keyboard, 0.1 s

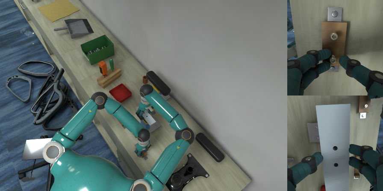R 28 1144 687, 0 100 0, -81 0 -59, 38, tips 0 -27 145, 12 28 146, -12 28 147. L 16 1320 519, 1 100 -1, 82 0 57, 13, tips 0 15 146, 12 -15 146, -12 -15 146. Base. Camera 1355, 1 81 59, 100 -1 0

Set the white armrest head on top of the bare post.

R> r2 z2 thumb 0 -1 0 index 0 1 0 middle 0 1 0 L> x8 thumb 0 -3 0 index 0 2 0 middle 0 2 0
